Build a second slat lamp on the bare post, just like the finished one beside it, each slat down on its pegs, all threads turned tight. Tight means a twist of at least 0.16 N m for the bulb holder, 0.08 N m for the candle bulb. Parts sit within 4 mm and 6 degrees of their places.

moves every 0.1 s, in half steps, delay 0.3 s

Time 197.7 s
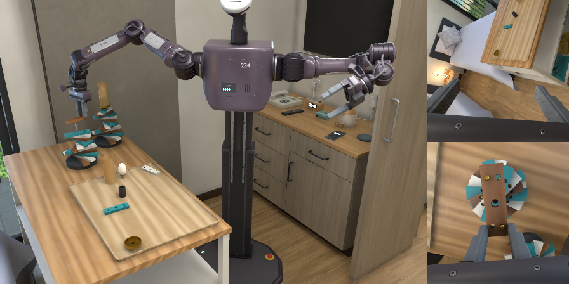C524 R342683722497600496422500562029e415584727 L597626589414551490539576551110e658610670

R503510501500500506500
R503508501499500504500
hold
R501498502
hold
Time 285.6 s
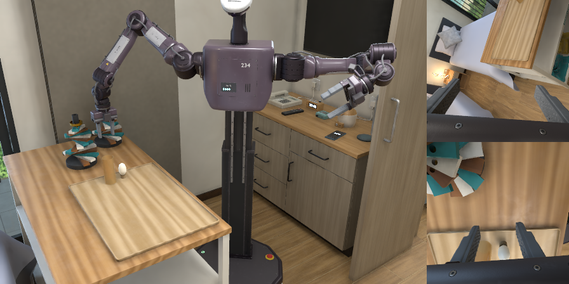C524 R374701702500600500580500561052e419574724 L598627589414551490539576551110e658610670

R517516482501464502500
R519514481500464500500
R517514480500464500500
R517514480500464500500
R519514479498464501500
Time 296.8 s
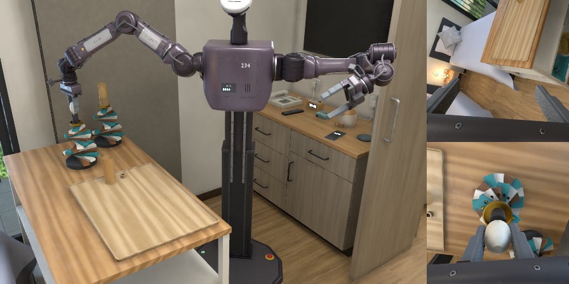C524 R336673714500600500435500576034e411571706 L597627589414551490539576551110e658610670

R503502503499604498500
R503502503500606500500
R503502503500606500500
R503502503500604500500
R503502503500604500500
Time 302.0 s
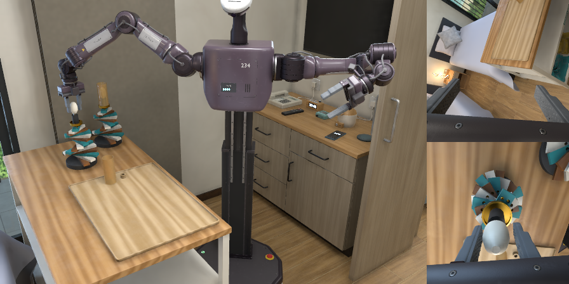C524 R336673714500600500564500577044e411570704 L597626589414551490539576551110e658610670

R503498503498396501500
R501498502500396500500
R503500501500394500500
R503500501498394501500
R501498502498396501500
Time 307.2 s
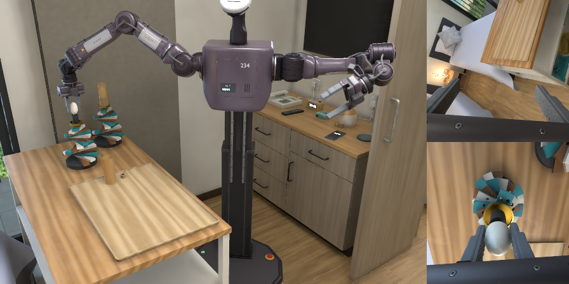C524 R336674714500600500586500551034e411571706 L597626589414551490539576551110e658610670

R504500501500604500500
R504500501498604501500
R503500501498604501500
R503500501500604500500
R503500501500604500500
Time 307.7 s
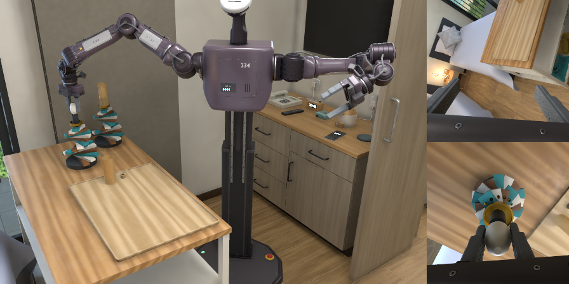C524 R336674714500600500589500455034e411576712 L597626589414551490539576551110e658610670

R503500501498604501500
R503500501498602501500
R501500502500604500500e494522508
R501500502500604500500
R501498502498604501500
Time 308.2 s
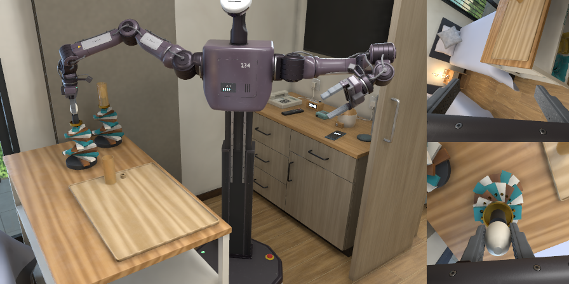C524 R336674714500600500510500401034e410583718 L597626589414551490539576551110e658610670

R501498504498604501500
R501498504498580501500
R501498504500538500500
hold
hold
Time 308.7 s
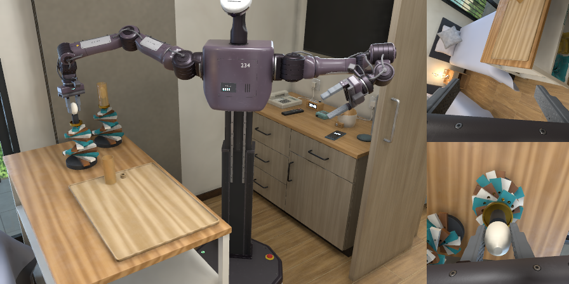C524 R336674714500600500423500436034e409590721 L597626589414551490539576551110e658610670

R501498504498500501510
hold
hold
hold
hold
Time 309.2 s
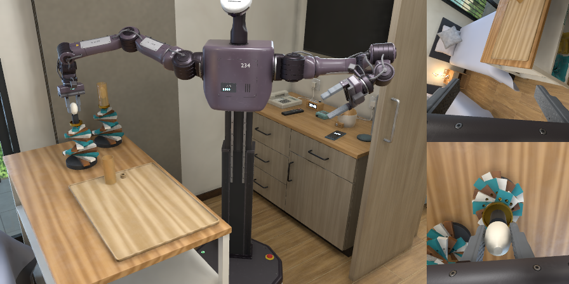C524 R336674714500600499417500444034e409591721 L597626589414551490539576551110e658610670

hold
R503500501500492500500
R503500501500454500500
R503498501501414502500
R503498501501398502500
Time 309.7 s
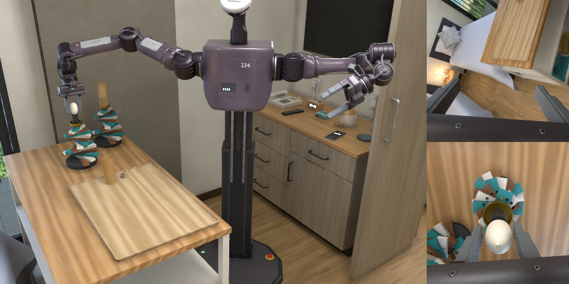C524 R336674714500600500418500443044e409591722 L597626589414551490539576551110e658610670

R503498503500396500500
R503498503500396500500
R503498501500394500500
R503498501500394500500e504468480
R503498503500396500500
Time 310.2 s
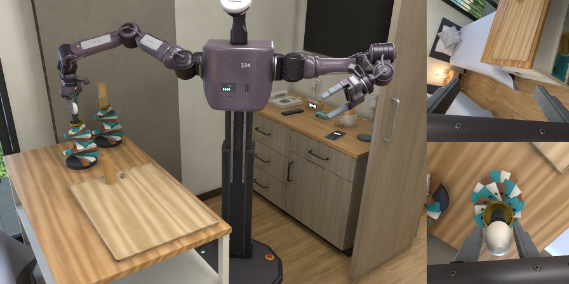C524 R336674714500600500488500401044e409586720 L597626589414551490539576551110e658610670

R501498504501396502500
R501498502499394503500
R503500501500394500500
R501498504500396500500
R501498504500396500500
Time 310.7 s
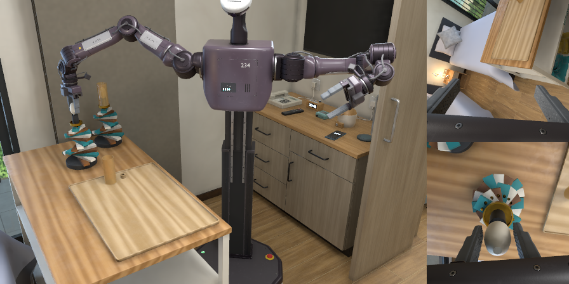C524 R336674714500600500578500438044e410578715 L597627589414551490539576551110e658610670

R501498502500396500500
R501500502498396501500
R501498504499396503500
R503498503501396502500
R503498501500396500500
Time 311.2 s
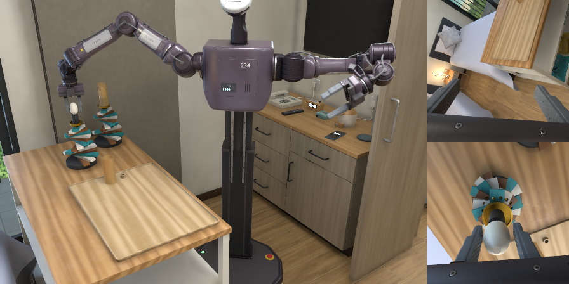C524 R336674714501600500594499534044e411573708 L597626589414551490539576551110e658610670

R501498502500396500500
R501500502498396501500
R503500501498396501500
R501498502500394500500
R501498502500394500500
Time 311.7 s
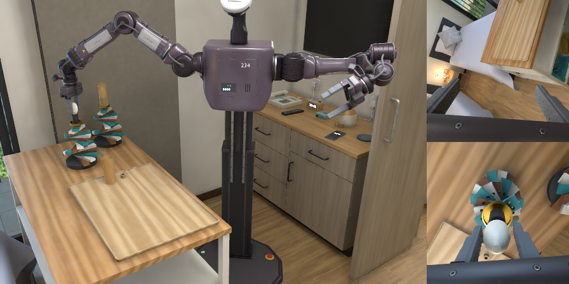C524 R336674714500600500521500598044e410570701 L597626589414551490539576551110e658610670

R503500501498396501500
R503500501498396501500
R501498504499396503500
R501498502499396503500e488514470
R503498501500396500500
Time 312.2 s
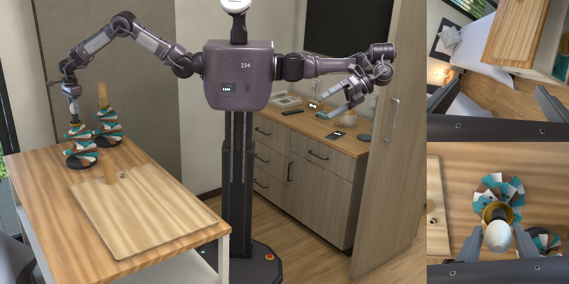C524 R336674714501600500428500569044e409570694 L597626589414551490539576551110e658610670

R503498501500396500500
R501498502500396500500
R503500501500394500500
R503500501498396501500
R503498501498396501500
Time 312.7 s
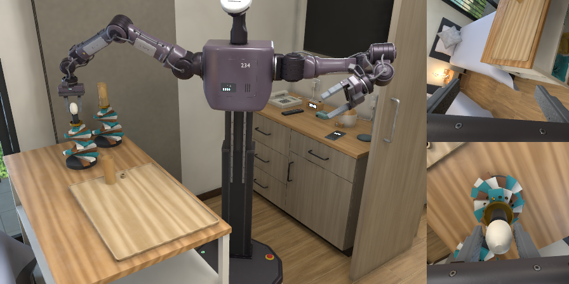C524 R336674714500600500403500476044e406574687 L597626589414551490539576551110e658610670

R503498501500404500500
R503500503500440500500
hold
hold
hold
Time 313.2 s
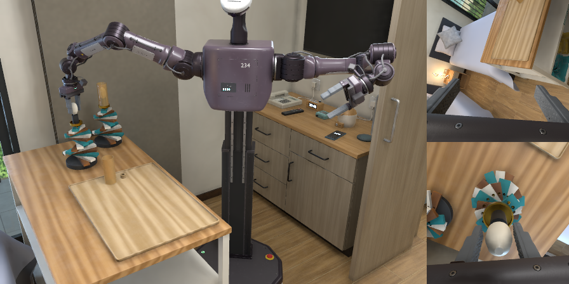C524 R336674714500600500463500407044e402580682 L597626589414551490539576551110e658610670

R503498501500500500496
hold
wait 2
R501498504500500500496
hold
R501498504500500500496
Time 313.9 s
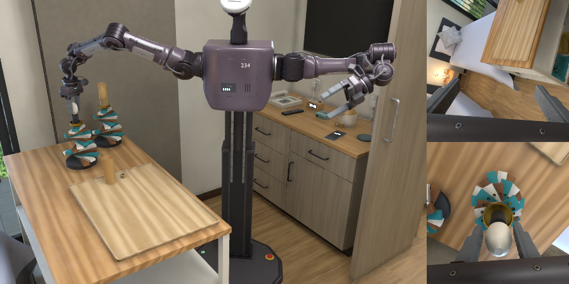C524 R336674714500600500466500406040e402581681 L597626589414551490539576551110e658610670

hold
R503498503500502500496
hold
R503498503500524500500
R501498504500566500500
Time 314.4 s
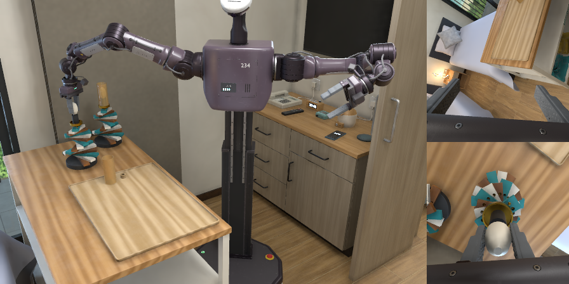C524 R336674714500600500466500406034e402581682 L597627589414551490539576552110e658610671

R501500504500596500500
R501500504500604500500
R501500504500604500500
R502500506500604500500
R504500505500604500500
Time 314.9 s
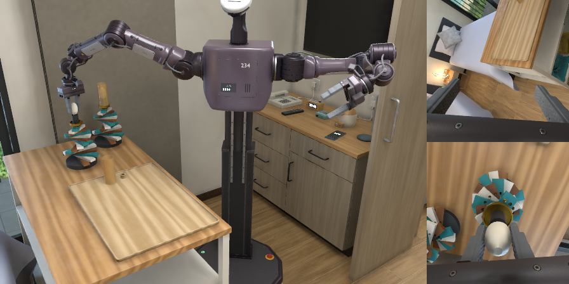C524 R336674714500600500429500430034e403578683 L597627589414551490539576552110e658610671

R504500505500604500500
R504500505499606498500
R504500505499606498500
R506500505500604500500
R506500506500604500500
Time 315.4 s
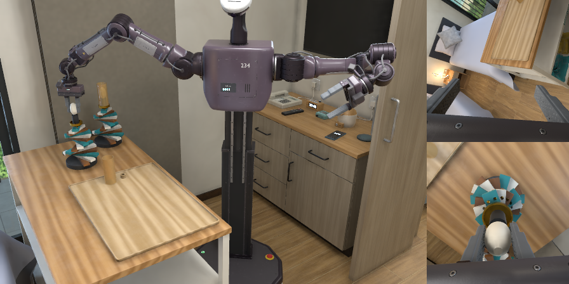C524 R336674713500600500402500522034e407573689 L597627589414551490539576552110e658610671

R506500506498604501500
R506500505500604500500
R508500504499604498500
R508498504499606498500
R508498504499606498500
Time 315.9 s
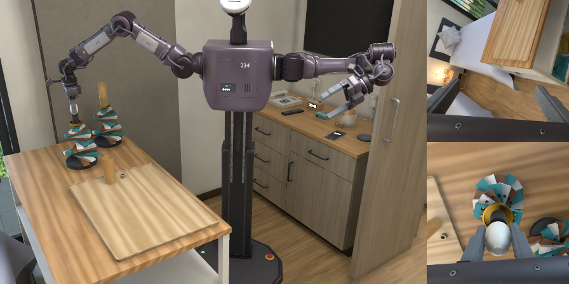C524 R336674714499600500467500594034e409570696 L597626589414551490539576551110e658610671

R508498504500604500500
R507498502500604500500
R507498502500604500500
R507498502498604501500
R506498500498604501500
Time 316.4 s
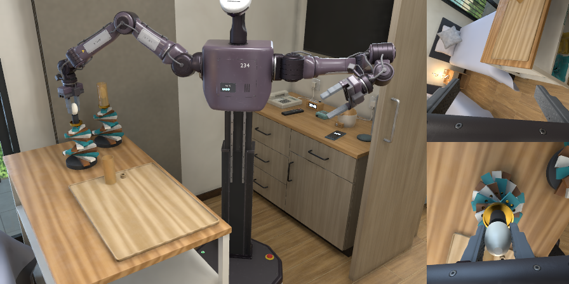C524 R336674714500600500562500579034e411570703 L597626589414551490539576551110e658610670

R504498501500604500500
R504498501500604500500
R504498501498604501500
R504498501498606501500
R503498501500604500500
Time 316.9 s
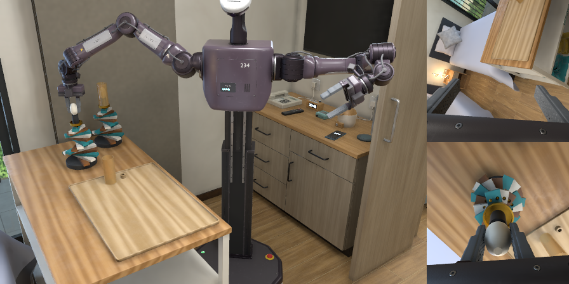C524 R336675714500600500599500490034e411574711 L597626589414551490539576551110e658610670

R503498501500604500500
R503498501498604501500
R501498502498604501500
R501498502498604501500e497522511
R501498502498604501500
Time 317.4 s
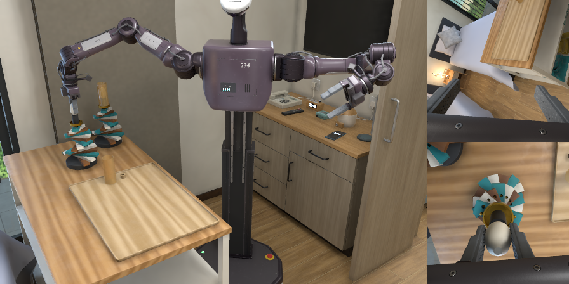C524 R336675714500600501544500410034e410581717 L597626589414551490539576551110e658610670

R501498502500604500500
R501498502500604500500
R501498504498582501500
R501500504500540500500
hold
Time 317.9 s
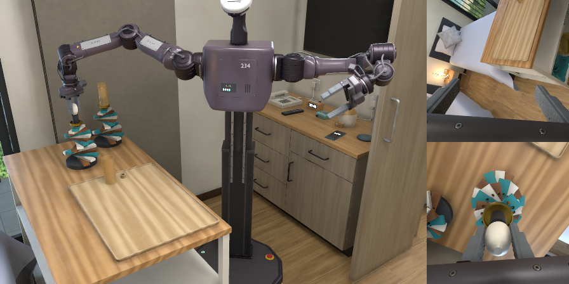C524 R336675714500600500448500414035e409588720 L597626589414551490539576551110e658610670

hold
hold
R503498503500502500536
hold
hold
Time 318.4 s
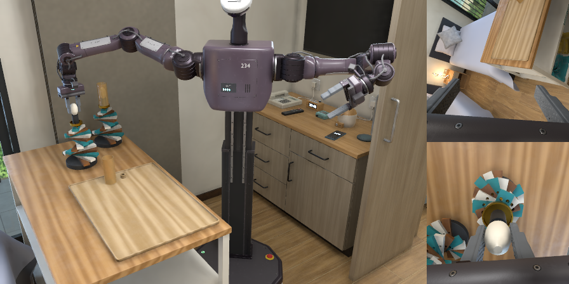C524 R336675714500600500421500439034e408591721 L597627589414551490539576551110e658610670

hold
hold
hold
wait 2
R503492501
R503476501e505476494
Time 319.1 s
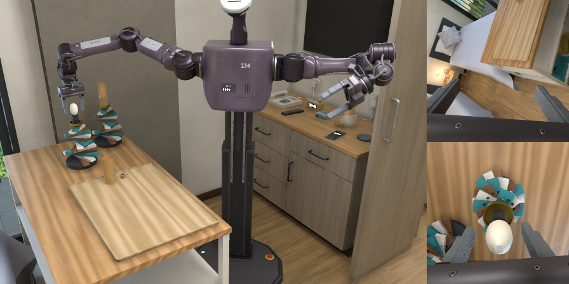C524 R336675714500600500420500440070e409591721 L597626589414551490539576551110e658610670

R501454502e507464489
R503436501498498501500e510456484
R501432497498494501500e505456475
R498436488497488499500e501458462
R492452473497482497500e493470452
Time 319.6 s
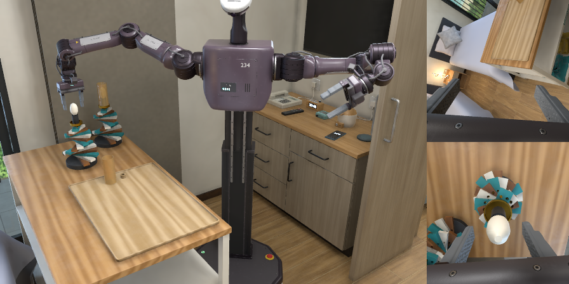C524 R336668714500600500420500439070e409587720 L597626589414551490539576551110e658610670

R487474454494476495500e481488445
R483496440494472494500
R484514436494468494500
R488528437493466492500
R492532442493464492500
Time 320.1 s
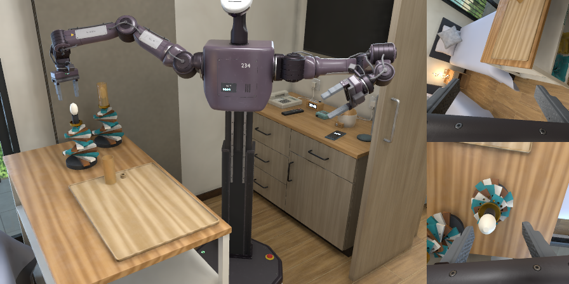C524 R334655706503600497432500427070e408578709 L598626589414551490539576551110e658610670

R496536447495464491500
R501538451496466493500
R507540456496466493500
R510540459497466490500
R516542464497466490500
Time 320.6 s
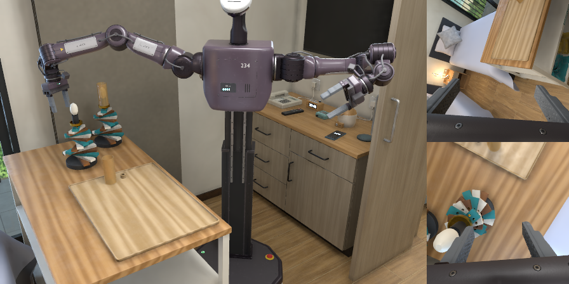C524 R331664688513599495460500408070e401584692 L597626589414551490539576551110e658610670

R521542466497466490500
R528542468497466490500
R534542475499464492500
R537540478499464492500
R540538481499466492500
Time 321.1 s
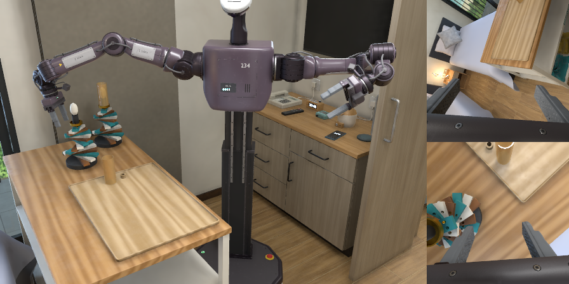C524 R335676677524597498492500400070e399589683 L597626589414551490539576551110e658610671

R546536486501466491500
R549534489503466491500
R551534490503466491500
R556532491503464491500
R558528490503466491500
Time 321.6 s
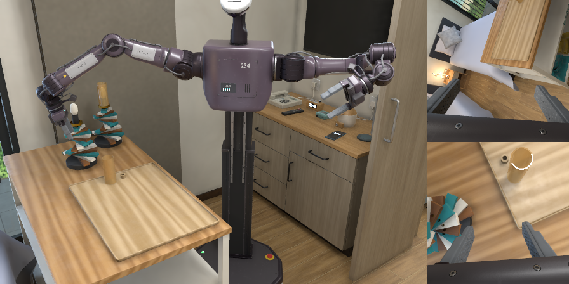C524 R346688671532594509526500403070e399589678 L597626589414551490539576551110e658610671

R562526491504466492500
R567524492504466492500
R570522490506466492500e516478470
R571520492506468494500
R570518490505470494500
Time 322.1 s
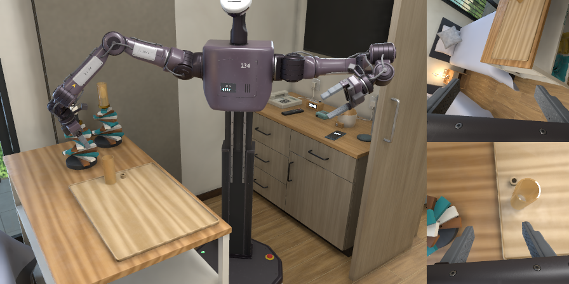C524 R361697668534591524557500418070e401586673 L597626589414551490539576551110e658610671

R560516491505476494500
R548514493505482496500
R537516497503488497500
R525518498
R513514500
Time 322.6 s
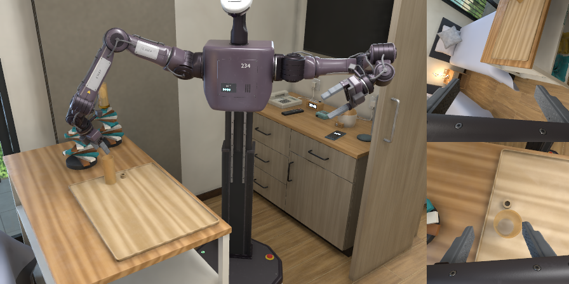C524 R380703665531587539578500438070e405582665 L598627589414551490539576551110e658610671

hold
hold
hold
hold
hold
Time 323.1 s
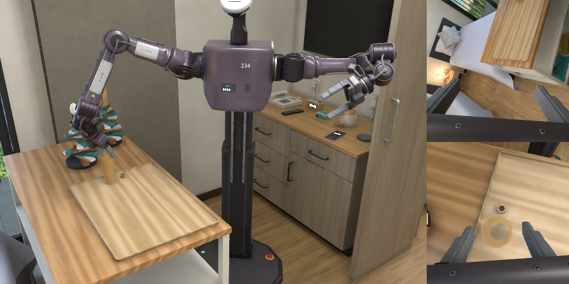C524 R384706664531586540580500439070e404583664 L598626589414551490539576551110e658610671

R499512503
R497528503
R495540504
R496546501
R499540503
R501526502
R501512502
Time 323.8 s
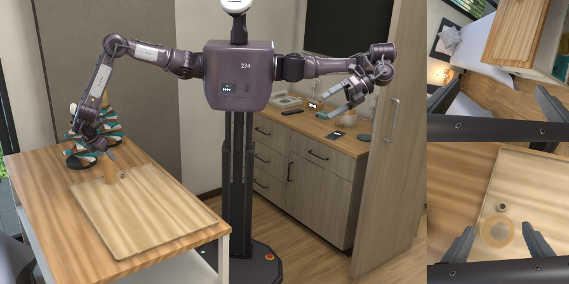C524 R383711664531586540580500439070e403588663 L598627589414551490539576551110e658610671

Re502500493
hold
hold
R501498502498500501497
hold
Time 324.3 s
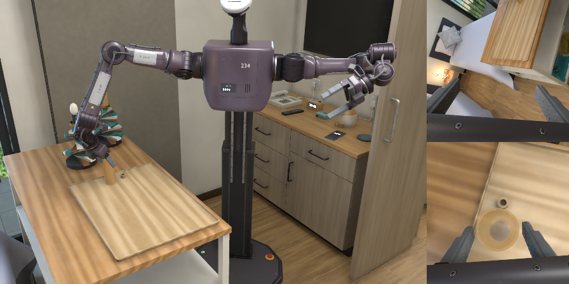C524 R383718664531586540580500439070e402593662 L597626589414551490539576551110e658610671

hold
hold
R503500501500500500497
hold
R501498502501500502497
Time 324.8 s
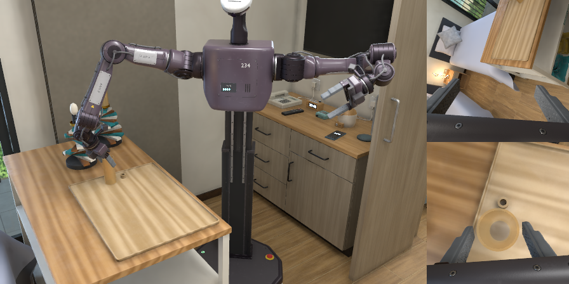C524 R383718664530587539580500439067e402592662 L597627589414551490539576551110e658610671

hold
R501498502500500500497
hold
R501498502500500500497
hold
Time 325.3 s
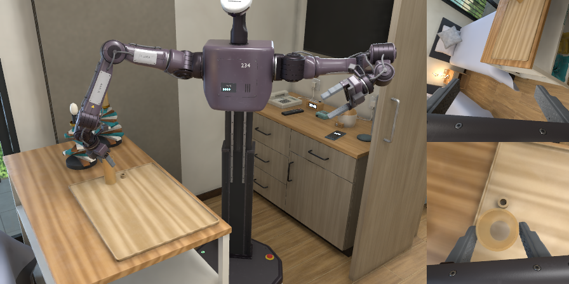C524 R383718664530587540580500439061e402592662 L597627589414551490539576551110e658610671

R501500502500500500497
hold
R501498504500500500497
R501498504
R501498502500500500497
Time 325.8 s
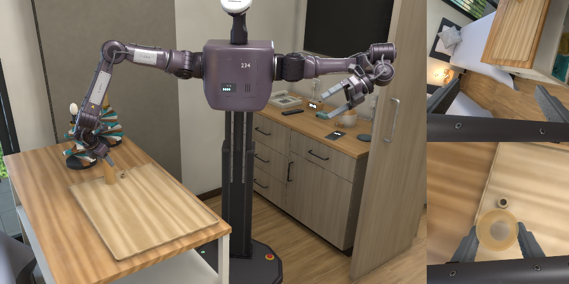C524 R383718664530587540580500439052e402593662 L597627589414551490539576551110e658610671

hold
R503496501
R503482501
R499464503
R495442510
R487422519
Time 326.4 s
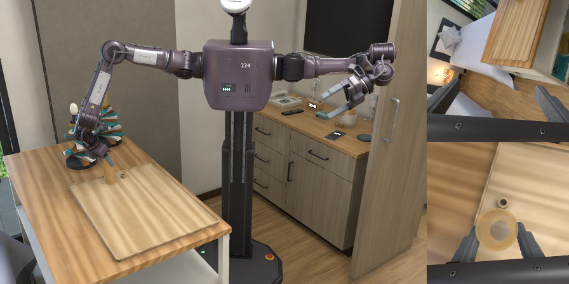C524 R383717664530587540580500439051e402591662 L597627589414551490539576551110e658610671

R474412531e524440509
R465410542
R460410546
R458414547
R455414550
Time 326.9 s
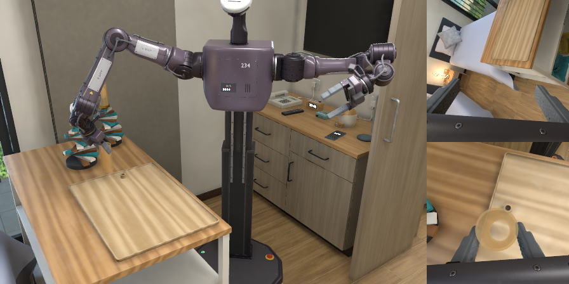C524 R379701668530587539580500439051e406579666 L597627589414551490539576551110e658610671

R455416550
R455416550
R456416552
R456416552
R456416552
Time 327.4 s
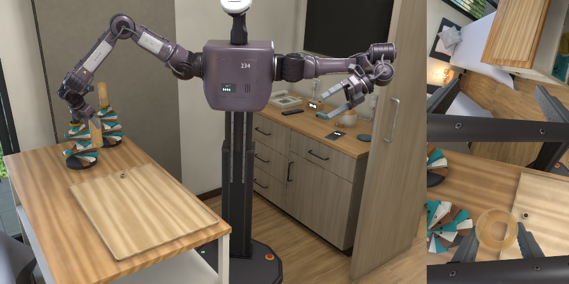C524 R367676681530587539579500439051e412568668 L597626589414551490539576551110e658610671

R456418552
R452420553
R450420556
R451424557
R451436557
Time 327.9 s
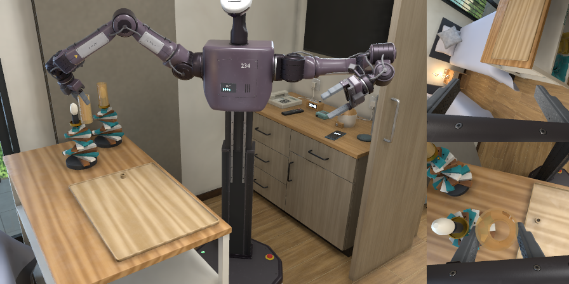C524 R353651696530587539579500439051e414566666 L597626589414551490539576551110e658610671

R454454554e473532519
R462480546e474530525
R472502536
R484518522
R494522508
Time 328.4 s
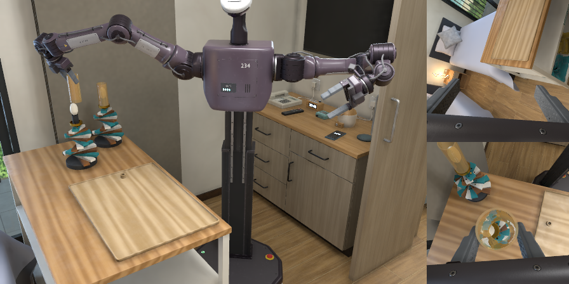C524 R339634710530587539579500439051e407574670 L597626589414551490539576551110e658610671

R501514502
hold
hold
hold
hold
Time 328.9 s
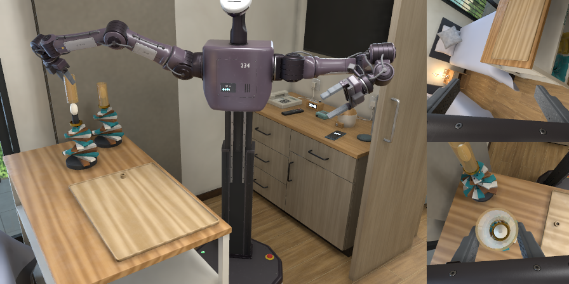C524 R336638714530587540580500439051e405578672 L597626589414551490539576551110e658610670

hold
R503508501
R503520501
R503532501
R502542499
